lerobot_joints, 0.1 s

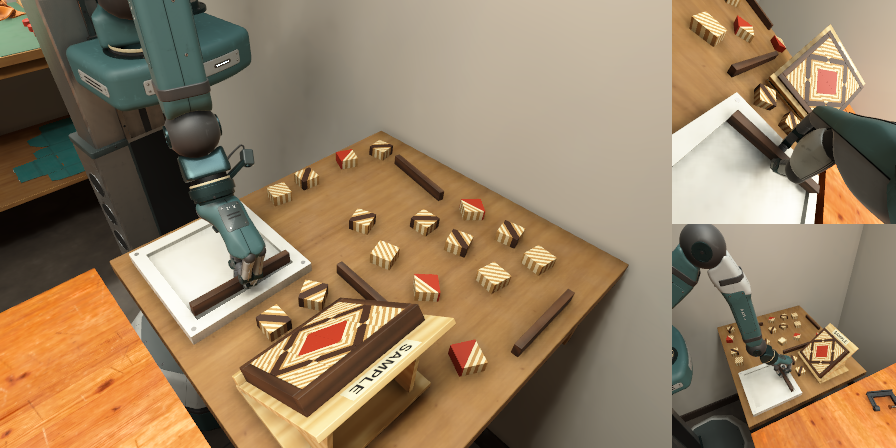R joints 18 41 131 -28 -13, 479 -131 33, -6 -13 -99, 99 -13 -5, 2, tips 14 35 123, 16 58 124, 7 45 63. Torso joints 760. Base. Camera 913 -381 575, -51 54 -67, 73 68 0
{"j1.pos": 18.2, "j2.pos": 41.4, "j3.pos": 131.2, "j4.pos": -27.6, "j5.pos": -13.4, "grip.pos": 2, "thumb_x.pos": 14.1, "thumb_y.pos": 34.7, "thumb_z.pos": 123.1, "index_x.pos": 16.1, "index_y.pos": 57.6, "index_z.pos": 123.8, "middle_x.pos": 6.6, "middle_y.pos": 44.9, "middle_z.pos": 63.1, "t1.pos": 759.5, "forward.pos": 0.0, "left.pos": 0.0, "turn_left.pos": 0.0}

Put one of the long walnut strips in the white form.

{"j1.pos": 18.3, "j2.pos": 41.3, "j3.pos": 131.0, "j4.pos": -27.4, "j5.pos": -13.4, "grip.pos": 0, "thumb_x.pos": 16.0, "thumb_y.pos": 40.8, "thumb_z.pos": 121.4, "index_x.pos": 17.1, "index_y.pos": 50.6, "index_z.pos": 121.8, "middle_x.pos": 6.6, "middle_y.pos": 44.3, "middle_z.pos": 63.6, "t1.pos": 759.5, "forward.pos": 0.0, "left.pos": 0.0, "turn_left.pos": 0.0}
